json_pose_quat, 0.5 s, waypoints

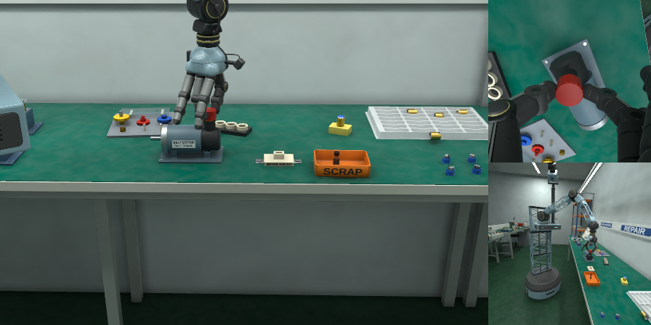R 709 322 137, 0 1 -100, -86 -51 0, 29, tips 0 -28 175, 30 97 176, 0 25 177, -30 108 170. Base. Camera 27 -1075 681, 45 79 -41, 87 -49 -1
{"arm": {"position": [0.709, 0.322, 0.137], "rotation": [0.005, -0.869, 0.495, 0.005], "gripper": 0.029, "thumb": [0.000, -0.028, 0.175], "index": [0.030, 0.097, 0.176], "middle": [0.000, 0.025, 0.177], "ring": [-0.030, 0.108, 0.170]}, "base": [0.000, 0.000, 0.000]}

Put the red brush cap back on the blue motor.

{"arm": {"position": [0.710, 0.322, 0.136], "rotation": [0.003, -0.894, 0.447, 0.005], "gripper": 0.033, "thumb": [0.000, -0.031, 0.176], "index": [0.030, 0.098, 0.176], "middle": [0.000, 0.027, 0.178], "ring": [-0.030, 0.109, 0.169]}}
